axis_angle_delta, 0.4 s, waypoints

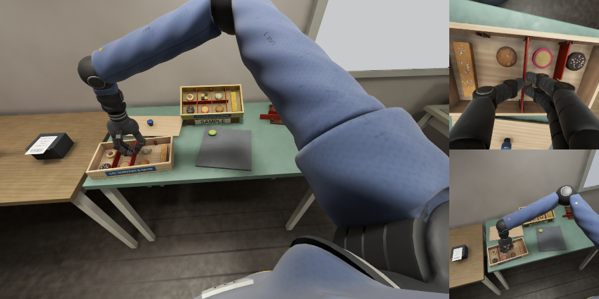R 796 107 59, 2 7 -100, 25 96 7, 0, tips 0 -11 176, 15 10 178, -15 9 178. Base. Camera 131 -36 631, 63 -29 -72, -42 -91 0

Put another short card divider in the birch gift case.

position: 0.0 -0.1 -1.2; rotation: -0.36 -0.93 0.03 0.4; gripper: 0.1; thumb: 0.0 1.3 -0.6; index: 0.0 -1.1 -0.5; middle: 0.0 -1.2 -0.5
base: 0.0 0.0 0.0
